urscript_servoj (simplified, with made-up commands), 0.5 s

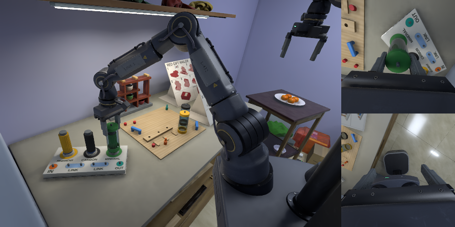R joints -40 26 -10 62 -13 103 29, 441 -64 486, 0 0 -100, 0 -100 0, 110. L joints 36 34 -56 84 30 57 149, 197 662 153, 1 0 -100, -89 45 -1, 53. Torso joints 573. Base. Camera -374 374 603, 86 7 -50, 13 -99 8
right: servoj([-0.7020, 0.4556, -0.1692, 1.0809, -0.2290, 1.7901, 0.5131])
right: rq_move(0)
left: servoj([0.6226, 0.5929, -0.9768, 1.4746, 0.5308, 0.9876, 2.5947])
left: rq_move(131)
set_torso([0.573])
set_base([0.000, 0.000, 0.0000])

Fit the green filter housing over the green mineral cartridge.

left: servoj([0.6417, 0.6139, -0.9600, 1.4791, 0.5497, 0.9638, 2.5782])
left: rq_move(142)
